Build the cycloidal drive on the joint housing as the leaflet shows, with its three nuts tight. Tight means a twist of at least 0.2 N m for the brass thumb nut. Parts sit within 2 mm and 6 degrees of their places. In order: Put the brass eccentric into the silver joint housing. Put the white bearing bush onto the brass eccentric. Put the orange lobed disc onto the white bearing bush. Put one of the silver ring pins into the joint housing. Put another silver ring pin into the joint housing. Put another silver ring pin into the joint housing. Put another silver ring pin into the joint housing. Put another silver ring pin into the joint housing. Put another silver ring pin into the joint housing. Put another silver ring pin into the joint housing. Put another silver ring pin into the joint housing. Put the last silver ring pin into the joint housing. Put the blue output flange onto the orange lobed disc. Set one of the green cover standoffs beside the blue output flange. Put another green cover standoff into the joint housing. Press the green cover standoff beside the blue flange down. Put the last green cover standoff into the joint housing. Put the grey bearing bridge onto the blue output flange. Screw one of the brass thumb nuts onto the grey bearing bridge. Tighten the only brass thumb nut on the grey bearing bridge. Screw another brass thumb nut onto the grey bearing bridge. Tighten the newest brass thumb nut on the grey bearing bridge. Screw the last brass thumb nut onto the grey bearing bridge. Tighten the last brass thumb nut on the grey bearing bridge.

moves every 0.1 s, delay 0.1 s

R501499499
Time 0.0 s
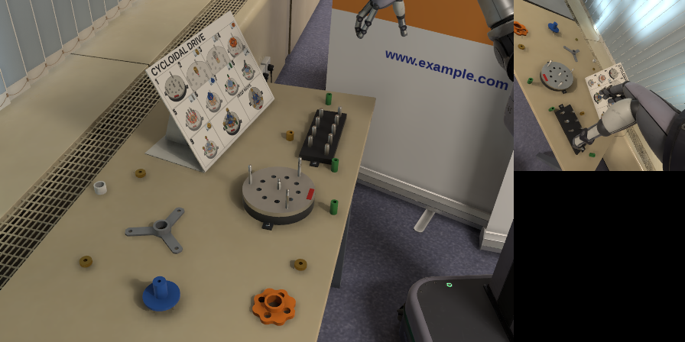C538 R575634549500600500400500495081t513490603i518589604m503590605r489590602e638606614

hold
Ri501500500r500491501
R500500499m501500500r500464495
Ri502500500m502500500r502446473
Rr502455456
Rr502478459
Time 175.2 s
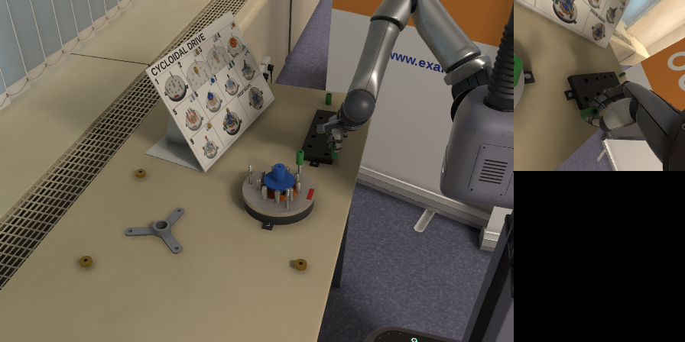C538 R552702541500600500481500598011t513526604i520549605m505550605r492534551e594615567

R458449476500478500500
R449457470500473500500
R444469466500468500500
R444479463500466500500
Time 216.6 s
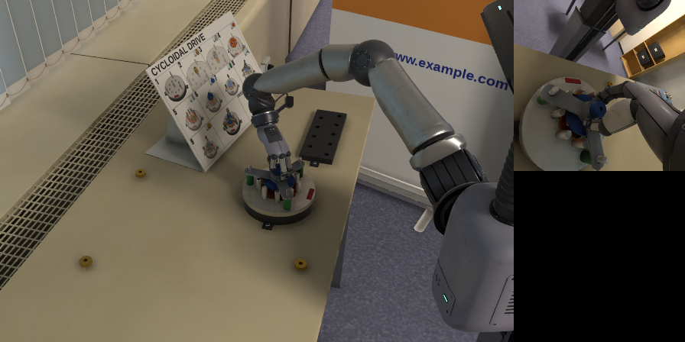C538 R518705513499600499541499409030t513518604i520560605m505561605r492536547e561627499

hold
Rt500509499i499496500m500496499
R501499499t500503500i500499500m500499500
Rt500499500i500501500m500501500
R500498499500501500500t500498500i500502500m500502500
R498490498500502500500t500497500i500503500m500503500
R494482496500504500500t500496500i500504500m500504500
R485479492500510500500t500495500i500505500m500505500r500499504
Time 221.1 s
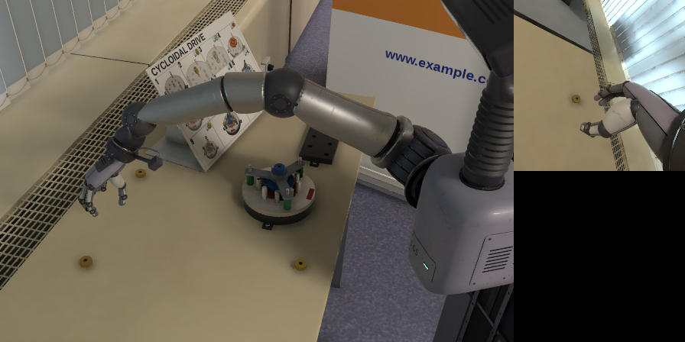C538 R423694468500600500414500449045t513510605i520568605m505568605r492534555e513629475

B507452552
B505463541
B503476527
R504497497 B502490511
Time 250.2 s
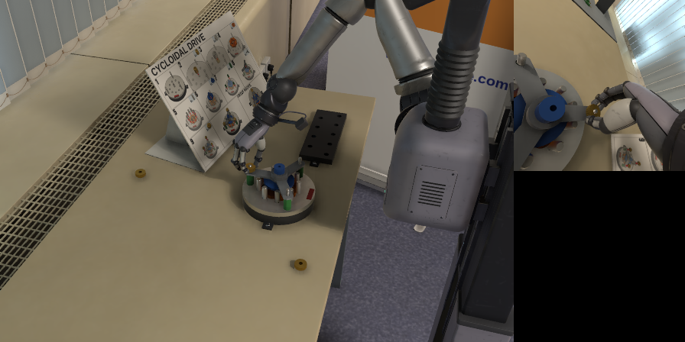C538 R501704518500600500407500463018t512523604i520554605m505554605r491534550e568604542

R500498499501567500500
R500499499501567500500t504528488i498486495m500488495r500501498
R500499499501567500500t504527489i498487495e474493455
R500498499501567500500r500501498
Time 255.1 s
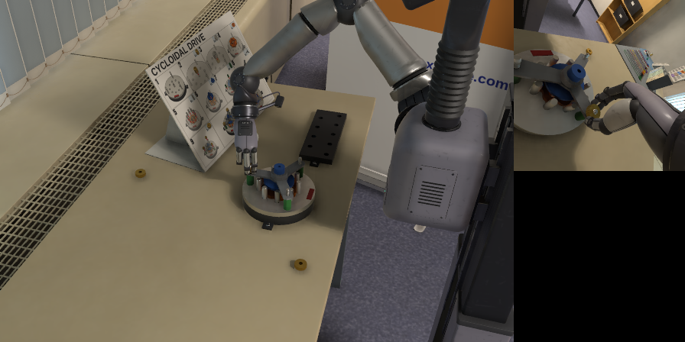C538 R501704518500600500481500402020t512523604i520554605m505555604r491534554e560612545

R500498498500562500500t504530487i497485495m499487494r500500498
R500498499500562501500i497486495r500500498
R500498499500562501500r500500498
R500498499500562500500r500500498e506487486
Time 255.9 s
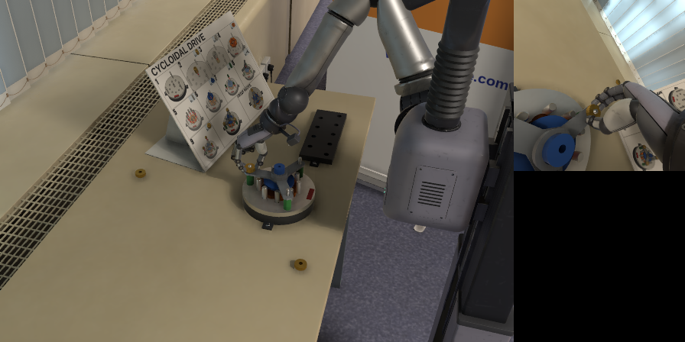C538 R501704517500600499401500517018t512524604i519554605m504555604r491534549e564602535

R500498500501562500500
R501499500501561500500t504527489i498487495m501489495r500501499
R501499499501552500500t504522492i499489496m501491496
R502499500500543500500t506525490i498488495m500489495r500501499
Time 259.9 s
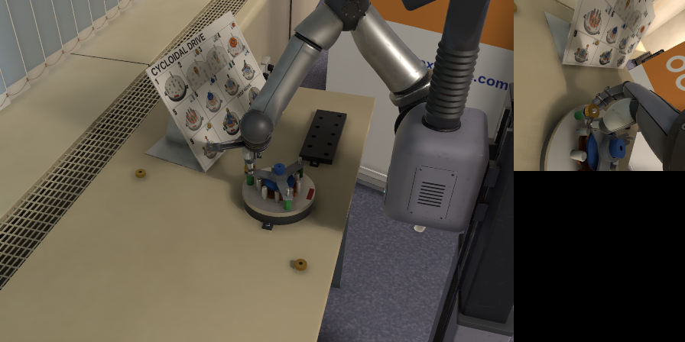C538 R501704518500600500496500600023t513520605i520556605m505556605r491534555e549606517

Rt502521494i499491498m500493497r500500498
Rt503530488i498486496m500488494
R500500499500505500500t502523492i499489497m500490496r500500497
R500499500500514500500t502523492i498488496m500489495
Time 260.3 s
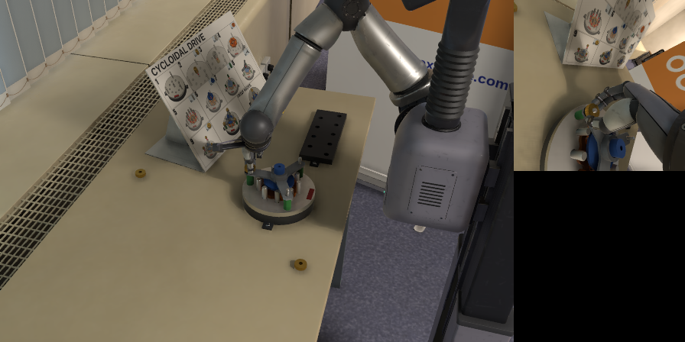C538 R501704517500600500498500600019t513524604i520556605m505555605r491534553e548606517

R500499500500522500500t502522492r500500498
R500499500500527500500r500500498
R500500500500528500500t505523492i498489497r500500498
R501499499500528500500t507526490i498488496m499487494r500500498
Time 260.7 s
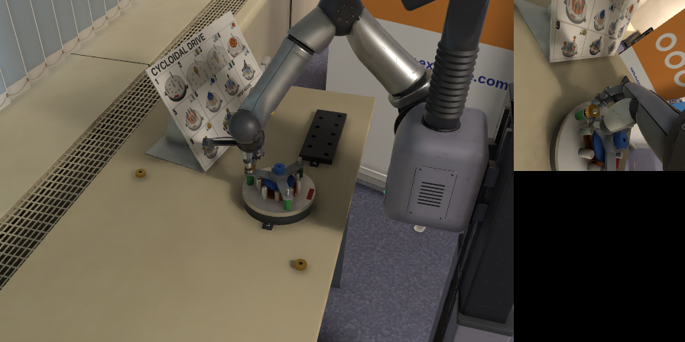C538 R500704518500600500528500596019t508524604i520555605m506555605r491534551e545609516

R501499499500528500500t510529488i498487495m498485493r500500498
R501499499500528500500t512532486i498485495m498483493r500501498e491509498
R500499500500528500500r500501498
R500499500500528500500t513531486i497484494m500486494
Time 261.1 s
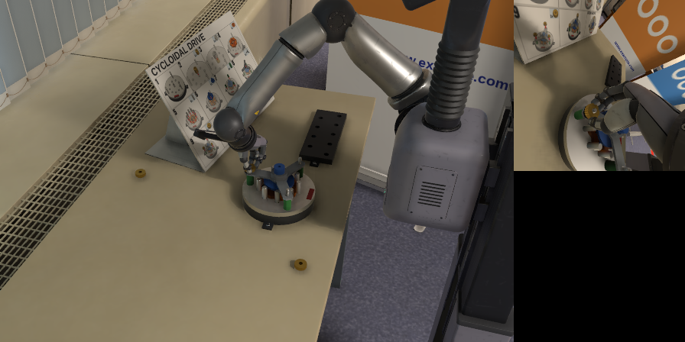C538 R501704517500600500558500581015t506526603i521554605m504553604r491535549e542613516

R499499500500523500500t515530486r500501499
R498499501500514501500
Rt515528486i496482493m501491495r500501499
hold
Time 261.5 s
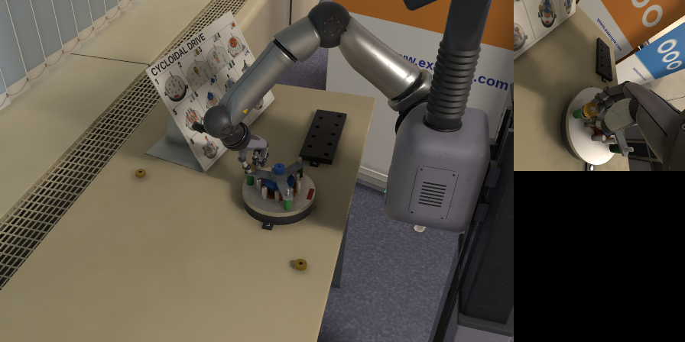C538 R501704517501600500574500567012t506528603i521555605m504550603r491536548e540615517

Rt516528486r500501499
hold
Rt509515495i499490497m500495498
Rt499500500i501500500m499500500r500499500
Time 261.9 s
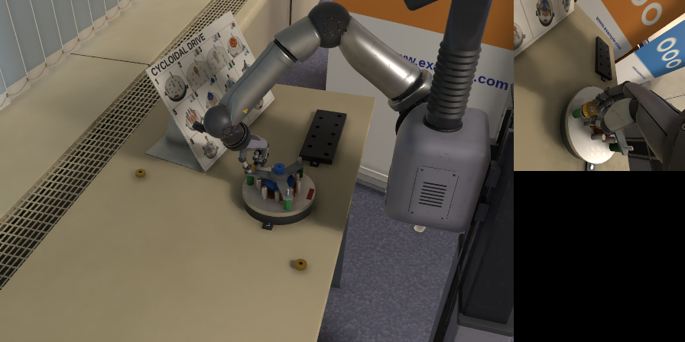C538 R502704516501600499574500567011t508528603i519556605m505547602r491536547e540615517

Rt498498500i501501500m500504501
Rt499497500i500502500m500505501
Rt500497500i500503500m500506501
Rt502490500i500507499m501511501r500500502
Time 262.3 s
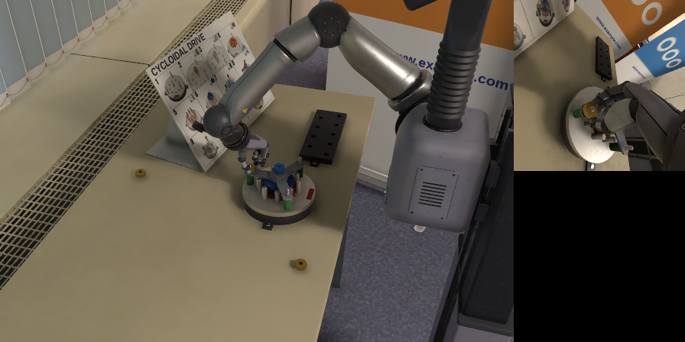C538 R501704516500600499574500567017t506525603i520559606m504551603r491535547e540615517

Rt504490501i500507500m501514502r500499504
Rt506492501i500504500m502512501r500499504
Rt505497501i500499500m501504501r500499505
Rr500499505
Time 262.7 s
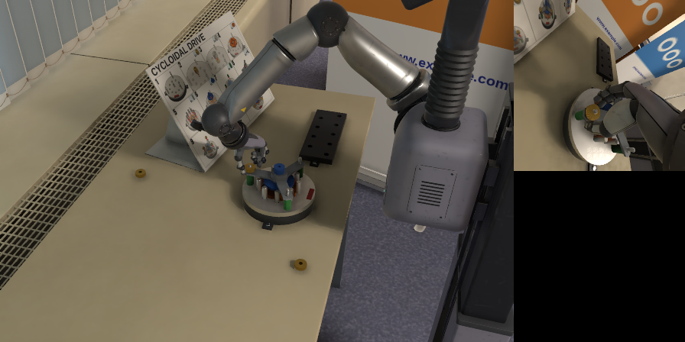C538 R500704518500600500574500567036t511516604i520564605m505565605r491534552e540615517

R501499499500491500500m500498500
R501500500500474500500
R501500499500459500500m500499500r500500501
R501499499500452500500e515482495
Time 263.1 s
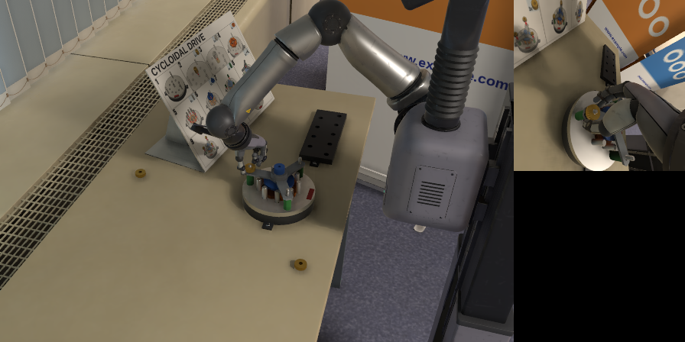C538 R500704518500600499555500584035t512516604i520563605m505563605r491534555e542613517

R501498498500457500500
R501499499501469500500
R500499499500482500500
R500500499500492500500
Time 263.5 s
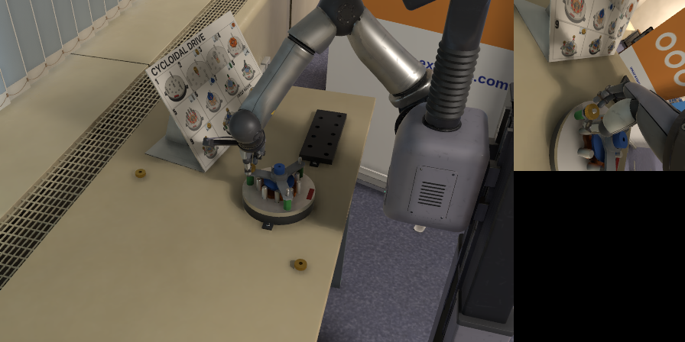C538 R501704518500600500515500599034t512516604i520563605m505563605r491534555e546608516

R500499499500497500500
hold
Rt500504500i500496500m500495500
hold
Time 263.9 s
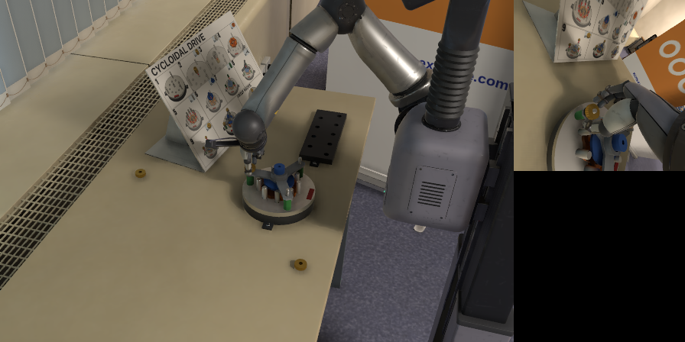C538 R501704518500600500512500599033t512516604i520562605m505562605r491534555e547607516

Rt500504500i500496500m500495500
Rt500504500i500496500m500495500
Rt500504500i500496500m500495500
Rt500504500i500496500m500495500
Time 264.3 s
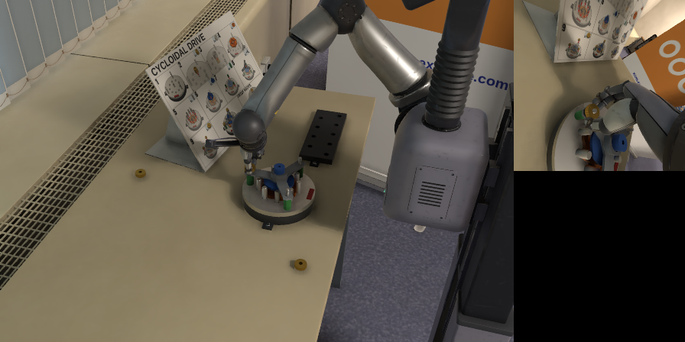C538 R501704518500600500512500599023t512521604i520557605m505556605r491534555e547607516

Rt501500500i500500501m500499500
Rt501512497i499495499m500494498r500500499
Rt503524491i499489496m499489494r500500498
Rt504532486i498484494m499484492
R500500499500504500500r500500498
R500499500500512500500t504531487i497484495m500484493r500500498
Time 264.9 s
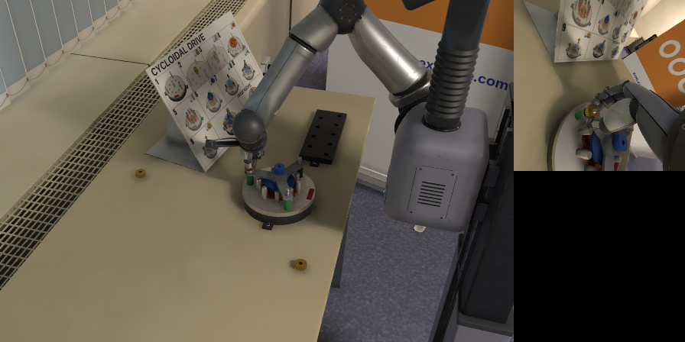C538 R500704517500600500513500599018t512524604i520555605m505555605r491534553e547608516

R501499500500518500500r500500498
R501499500500522500500t505531486r500500498
R500500499500518500500
R501500499500511500500t508531486m498483492r500500498
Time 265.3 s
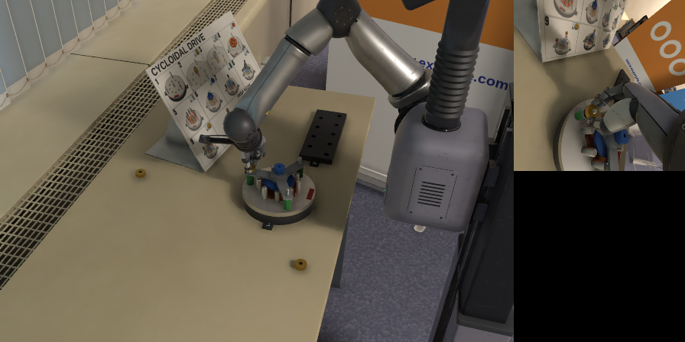C538 R500704518500600500537500593018t507524604i520554605m507555605r491534551e544610516

hold
Rt511531486i498486495r500501498
hold
hold
R500499499500510500500t512532486m497482492r500501498
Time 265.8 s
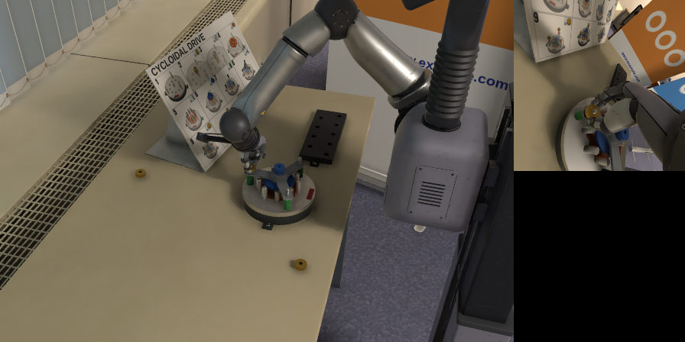C538 R501704518500600500538500592018t508524604i520554605m508555605r491535549e544610516

R500499499500518500500
R500500499500517500500
Rt513532485m496481491r500501499
hold
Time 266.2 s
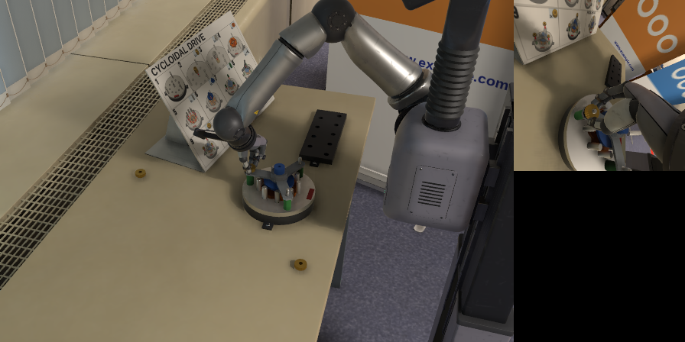C538 R501704518500600500554500584018t507524604i520554605m509555605r491536547e542612516

Rt515532485i498486494
hold
R499499500500502500500
R499499500500510500500t516532484m495481490
R498499500500518500500
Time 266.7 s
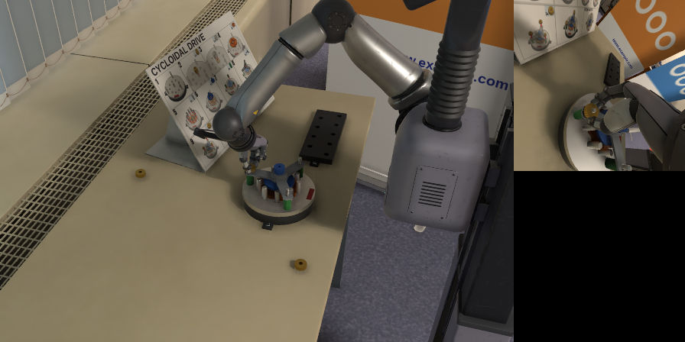C538 R501704517501600499557500582018t508524604i522554605m510554605r491536547e542613516

R498499500500516500500
R497499501501509501500
R497499502t517531485i496484494
hold
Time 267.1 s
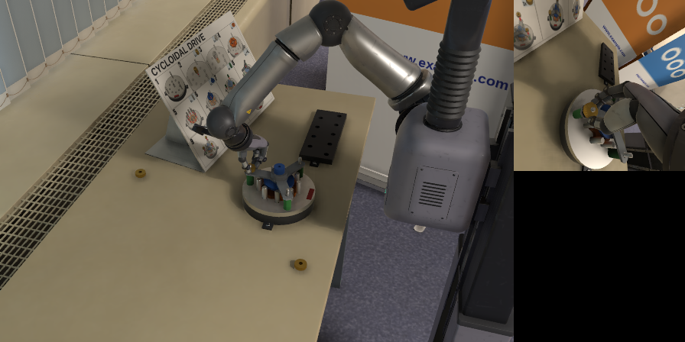C538 R501704517501600500568500574017t509525603i521555605m510554605r491536547e541614517

hold
R497499502500510501500e498503499
R497499502500519500500
R496499502500517500500
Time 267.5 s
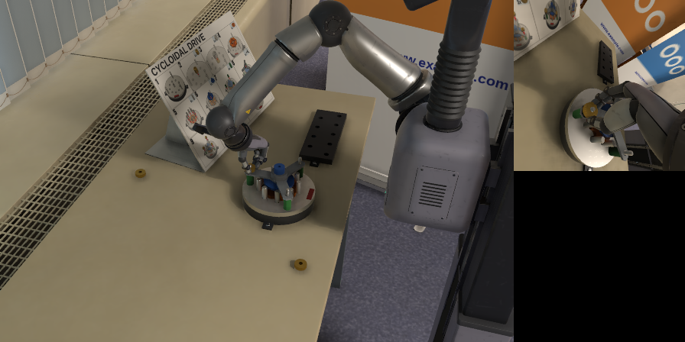C538 R502704517501600500574500567016t509525603i520555605m509552605r491536547e540615517

hold
hold
Rt518531484i497483494m495482490
hold
Rt512524491i498487496m495485492
